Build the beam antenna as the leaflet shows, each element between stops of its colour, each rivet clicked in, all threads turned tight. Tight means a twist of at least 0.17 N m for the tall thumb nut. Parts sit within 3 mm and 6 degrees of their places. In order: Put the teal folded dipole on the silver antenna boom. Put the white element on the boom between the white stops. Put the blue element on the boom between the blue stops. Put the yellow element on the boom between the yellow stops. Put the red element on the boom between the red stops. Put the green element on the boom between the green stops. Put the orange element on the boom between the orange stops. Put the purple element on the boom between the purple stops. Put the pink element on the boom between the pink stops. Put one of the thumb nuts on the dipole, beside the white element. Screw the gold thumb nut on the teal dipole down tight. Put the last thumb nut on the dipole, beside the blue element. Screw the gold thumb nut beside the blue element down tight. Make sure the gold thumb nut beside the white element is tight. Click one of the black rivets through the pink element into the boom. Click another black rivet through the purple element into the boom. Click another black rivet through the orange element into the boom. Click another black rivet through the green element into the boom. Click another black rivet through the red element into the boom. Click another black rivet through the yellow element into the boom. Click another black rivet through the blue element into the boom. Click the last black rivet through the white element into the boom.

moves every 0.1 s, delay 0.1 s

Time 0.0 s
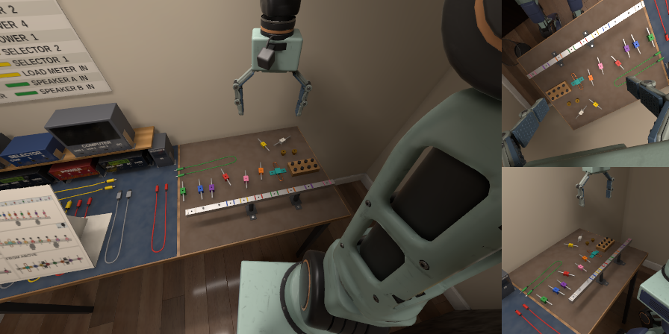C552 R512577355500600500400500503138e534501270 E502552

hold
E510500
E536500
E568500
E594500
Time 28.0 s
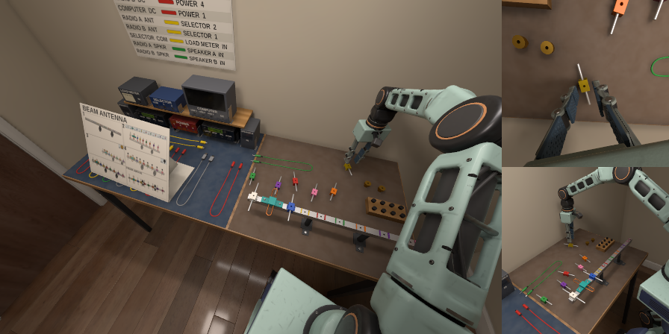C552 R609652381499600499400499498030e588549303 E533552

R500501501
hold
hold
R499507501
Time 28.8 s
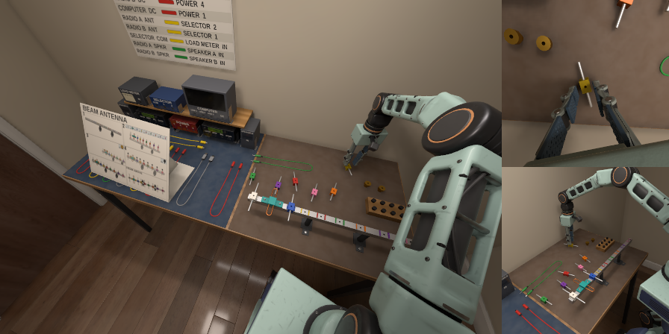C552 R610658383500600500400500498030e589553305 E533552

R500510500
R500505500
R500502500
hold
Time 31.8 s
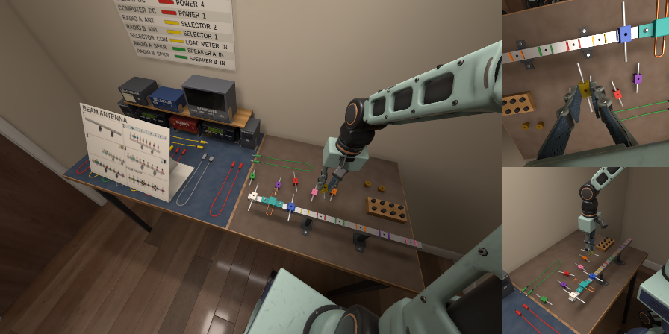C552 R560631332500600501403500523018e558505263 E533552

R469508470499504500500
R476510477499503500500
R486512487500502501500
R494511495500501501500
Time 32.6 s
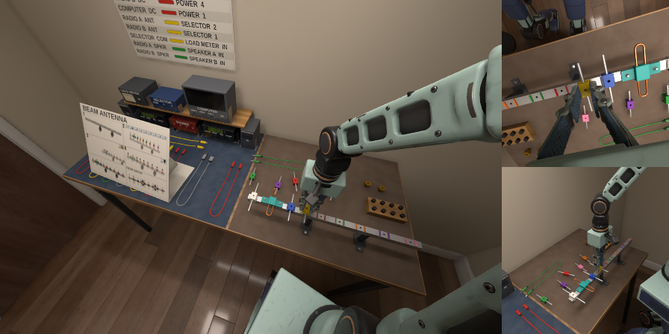C552 R545637317500600500405500530019e551503257 E533552

R501503500
R501507500
R500508500
R500507501
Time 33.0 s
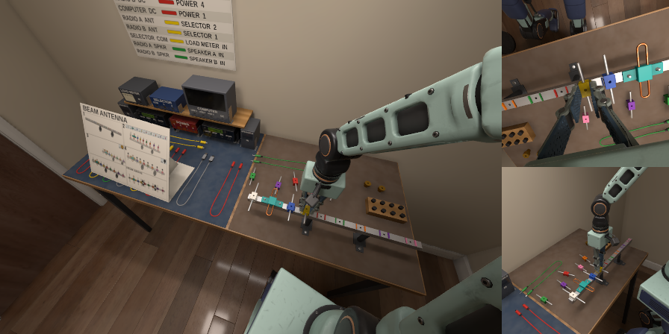C552 R546638317500600500405500530019e552503258 E533552

R500506501
R500506500
hold
hold
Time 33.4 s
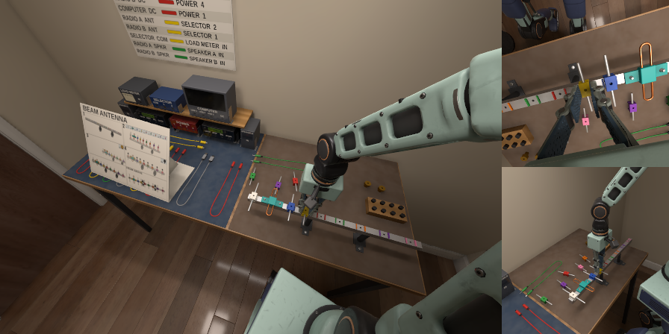C552 R546641317500600500405500530019e553504261 E533552

R500501500500500500510
R500501500500500500508
hold
hold
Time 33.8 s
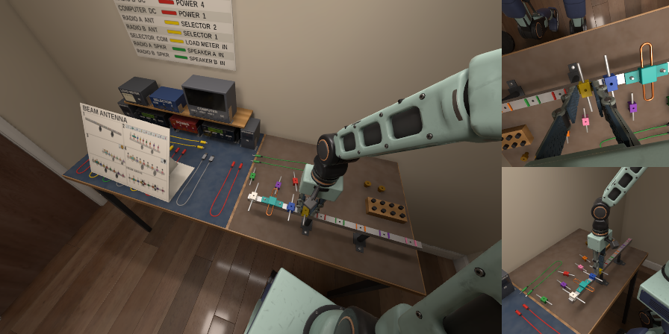C552 R546641317500600500405500530028e553504261 E533552

R500498500
R500493501
R500487502
R500488509500498500500
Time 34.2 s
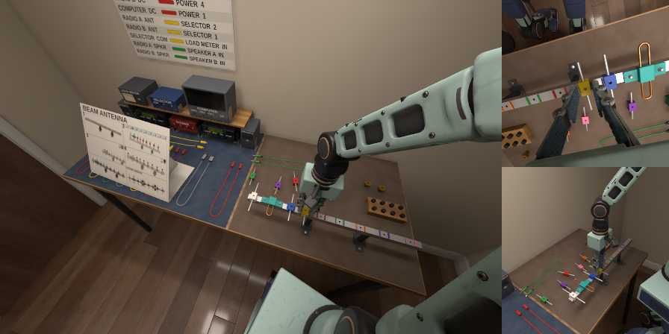C552 R546639317500600500405500530027e552504260 E533552

R501492519500497500503
R502496532499495500500
R502498541500493500500
R502506545500492500500
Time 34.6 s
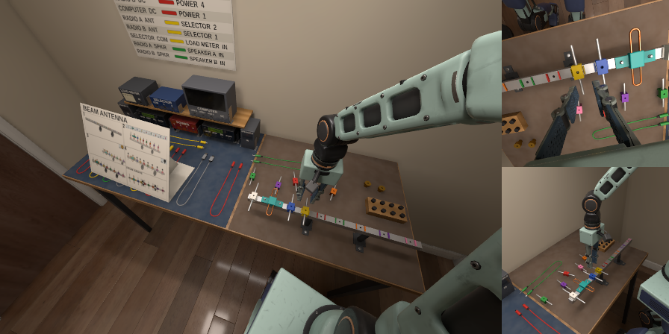C552 R546636328500600500403500525030e554505263 E533552

R502513546500492500500
R502520544501492500500e516524541
R502524542501492500500
R502526539501492500500
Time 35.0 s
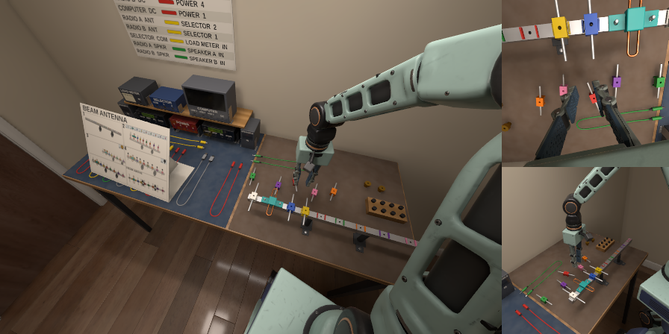C552 R547641345500600499401500514030e560513280 E533552

R501525535501493500500
R501519526501494500500
R500513517
R500506508502498500500
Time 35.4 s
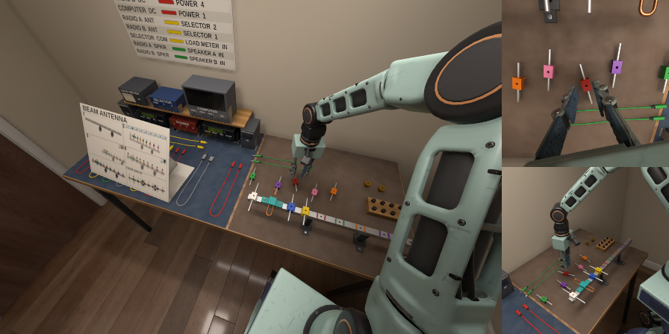C552 R547652360500600499400500503030e564525295 E533552

hold
hold
hold
hold
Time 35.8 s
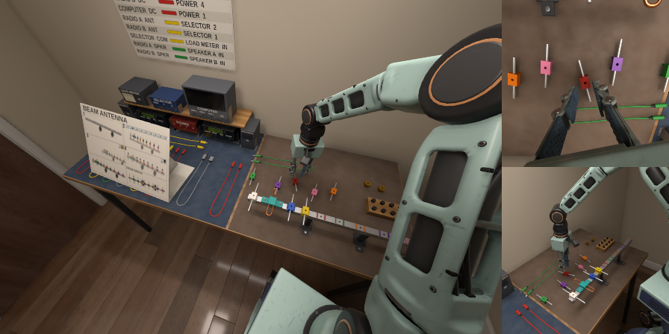C552 R547653362500600500400500502030e564526296 E533552

R500507500
R500515499
R500518499
R500516500
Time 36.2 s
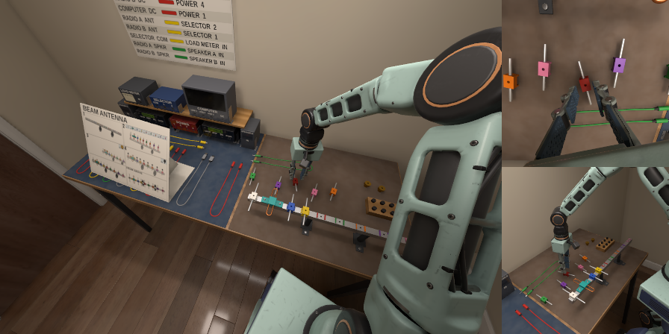C552 R547656362500600500400500502030e564527298 E533552

R500514500
R500511500
R500505499
hold
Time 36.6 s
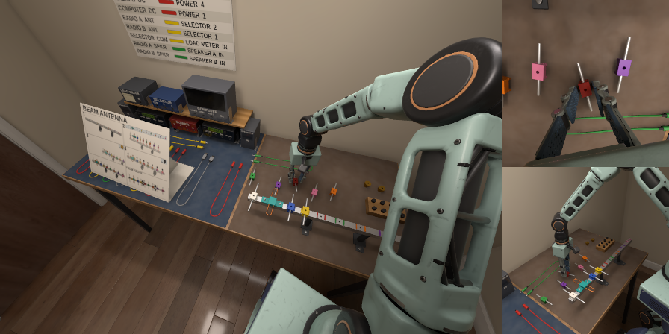C552 R547662361500600500400500502030e564530300 E533552

R500500500
R500500501500501499481
hold
R500500500500500500500
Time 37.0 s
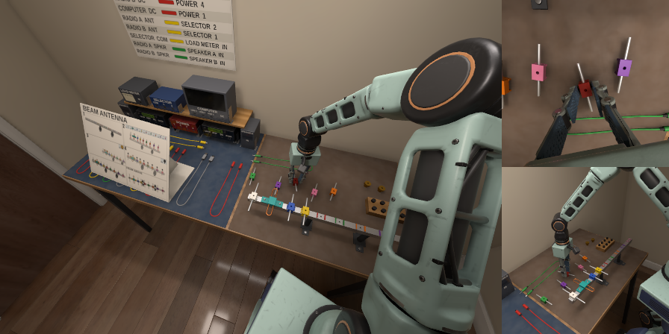C552 R547662362500600500400500503027e563531301 E533552

hold
hold
hold
hold
hold
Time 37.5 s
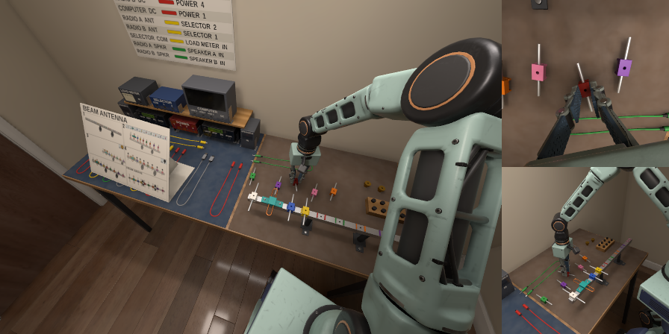C552 R547662362500600500400500503018e563531301 E533552

R500490499
R500478496
R502467487500503500500
R505461479499506500500
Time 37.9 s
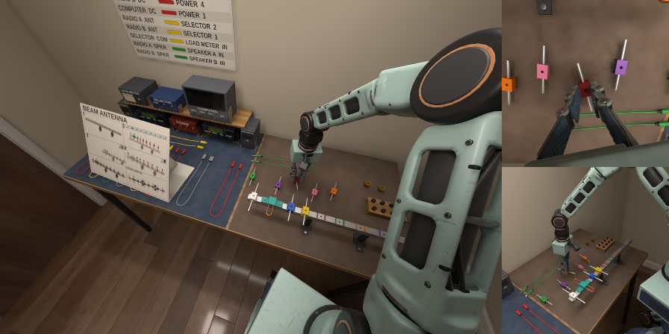C552 R547656360500600501400500503018e563528298 E533552

R507458473499507500500
R507460470499506500500
R507462467499506500500
R507466464499507500500
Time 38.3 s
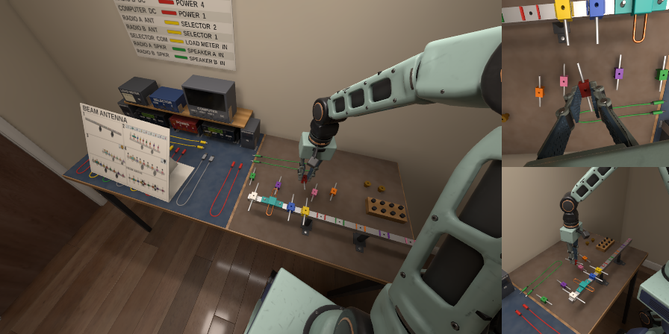C552 R550638348500600501401500512018e562515282 E533552

R508478461499507501500
R509491458499506501500
R511502455499506500500
R510506454499506500500
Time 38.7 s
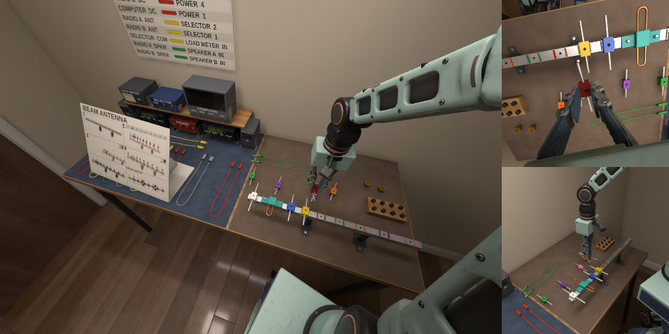C552 R554631331500600501403499522018e557505264 E533552

R509508459499506500500
R508508466499505500500
R505510478
R502510491
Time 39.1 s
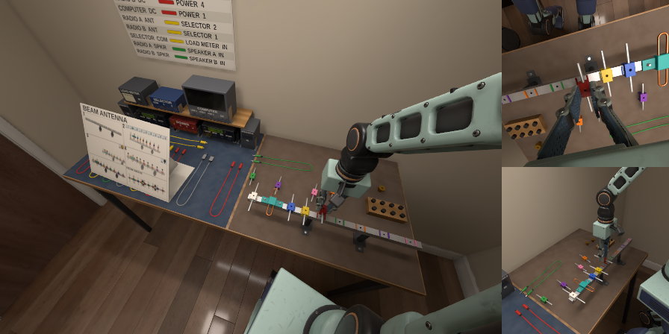C552 R558634314500600500405500530018e552502253 E533552

R501507498
R500502500
hold
hold
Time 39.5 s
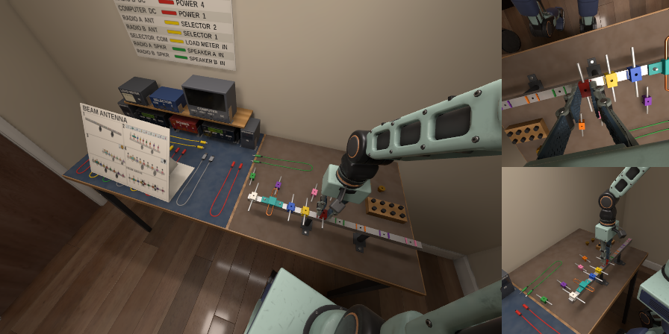C552 R558636313500600500405500530018e553502254 E533552

R500505501
R500509501
R500509501
R500507501501501500500
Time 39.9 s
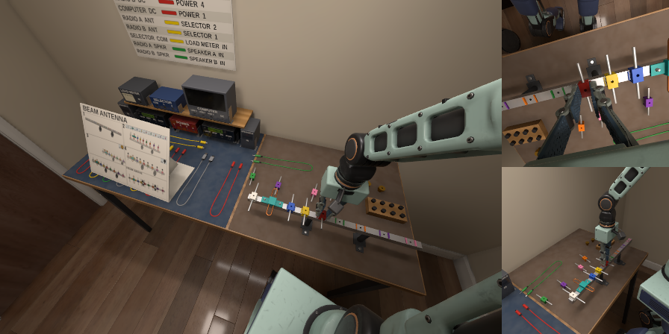C552 R558639313500600500405500530018e554503255 E533552

R500506500
R501505500
R500503500
R500501500
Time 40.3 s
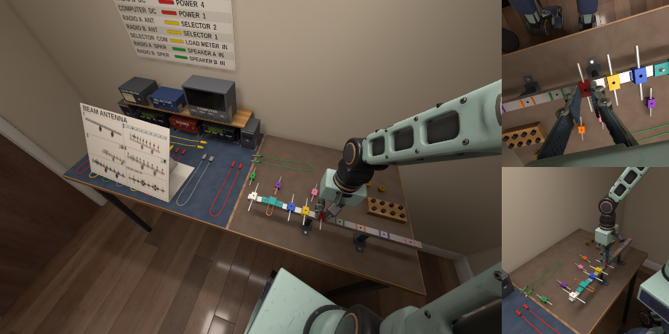C552 R558641314500600500405500531018e555503258 E533552

hold
hold
R500500500500500500510
R500500500500500500508
hold
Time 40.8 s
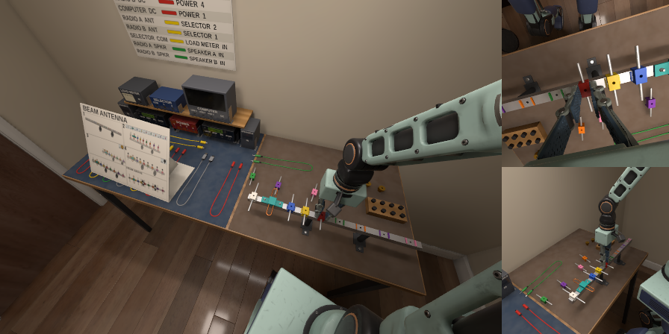C552 R558641314500600500405500531020e555503258 E533552

hold
R500496500
R499487500
R494482506500500500503
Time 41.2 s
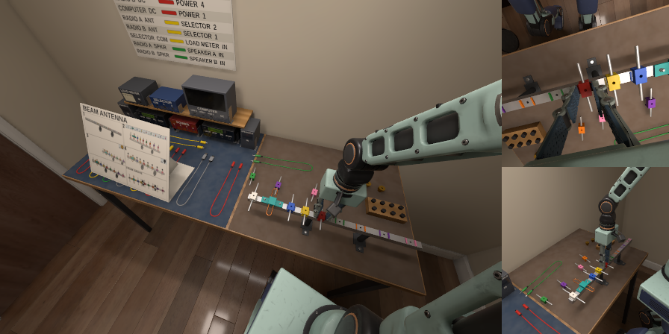C552 R558641313500600500405500531027e555503257 E533552

R484485516
R474491526499499500500
R466494534
R463499537500499500500
